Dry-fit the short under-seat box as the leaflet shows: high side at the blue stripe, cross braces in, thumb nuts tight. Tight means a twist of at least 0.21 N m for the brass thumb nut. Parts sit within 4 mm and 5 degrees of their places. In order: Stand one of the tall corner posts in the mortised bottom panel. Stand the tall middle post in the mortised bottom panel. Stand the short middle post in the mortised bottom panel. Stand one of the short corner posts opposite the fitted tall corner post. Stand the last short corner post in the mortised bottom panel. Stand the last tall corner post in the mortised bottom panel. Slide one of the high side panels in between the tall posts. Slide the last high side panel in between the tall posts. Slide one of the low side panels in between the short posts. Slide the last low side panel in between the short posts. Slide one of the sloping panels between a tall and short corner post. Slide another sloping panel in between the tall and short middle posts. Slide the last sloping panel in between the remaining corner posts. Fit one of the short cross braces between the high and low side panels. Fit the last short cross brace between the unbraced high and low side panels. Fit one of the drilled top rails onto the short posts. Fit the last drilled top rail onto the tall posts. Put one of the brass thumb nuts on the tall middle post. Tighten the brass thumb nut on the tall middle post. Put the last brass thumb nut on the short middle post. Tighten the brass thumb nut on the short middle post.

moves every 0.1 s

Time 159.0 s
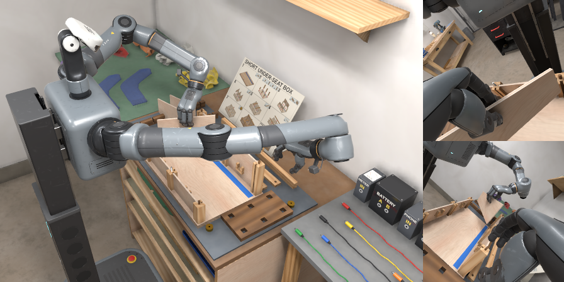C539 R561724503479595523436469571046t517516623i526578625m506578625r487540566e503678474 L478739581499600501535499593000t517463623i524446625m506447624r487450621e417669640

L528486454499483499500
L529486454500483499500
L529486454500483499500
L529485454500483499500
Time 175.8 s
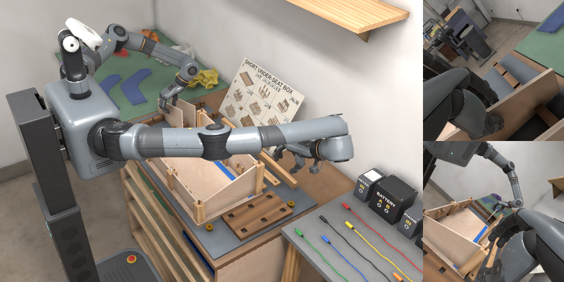C539 R561724503479595523436469570046t517516623i526578625m506578625r487540566e503678474 L453770653500600500591500541011t517467623i525438624m506441624r486440621e403683651

Lt500496500i500504500m500504500r500504500
Lt500496500m500505500r500504500
Lt500496500i500504500m500505500r500504500
Lt500499500i500504500m500501500r500504500
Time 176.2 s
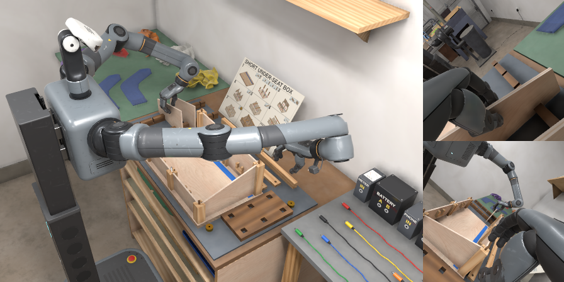C539 R561724503479595523436469570046t517516623i526578625m506578625r487540566e503678474 L453770653500600500591500541004t517464624i525442624m506445625r487444621e403683651

Lt500501500m500499500r500504500
Lt501493498i500502499m500503499r500504500
Lt502480492i499508496m500507497
Lt504469486i499514493m500510495
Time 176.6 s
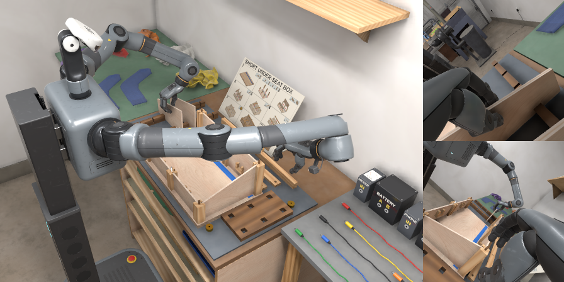C539 R561724503479595523436469570046t517516623i526578625m506578625r487540566e503678474 L453770653500600500591500541002t517463623i524443624m506446625r487448621e403683651

Lt504467484i499516493m500510495r500505498
Lt504469485
Li499516493m500511495r500506497
L500499499
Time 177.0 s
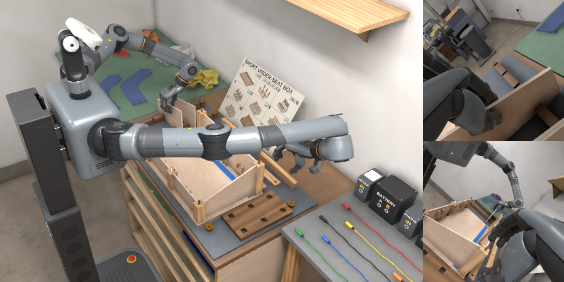C539 R561724503479595523436469570046t517516623i526578625m506578625r487540566e503678474 L453770653500600500591500541000t517461623i524444624m506446625r487448621e403683651

L500496499
L500492500
L500484500
L499476500500500500500
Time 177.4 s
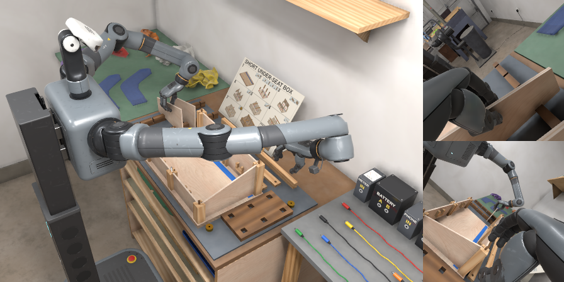C539 R561724503479595523436469570046t517516623i526578625m506578625r487540566e503678474 L453767653500600500591500541000t517461623i524444624m506446625r487449621e402681651

L499467500
L500461499
L501454498500499500500
L502450494500497500500e493478497
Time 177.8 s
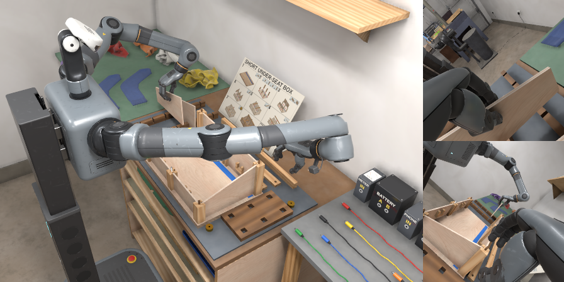C539 R561724503479595523436469570046t517516623i526578625m506578625r487540566e503678474 L453751652500600500591500541000t517461623i524444624m506446625r487449621e398674651

L506450486500493500500e496480496
L509455476500489501500e499483495
L513466466500484501500
L517477457500479500500
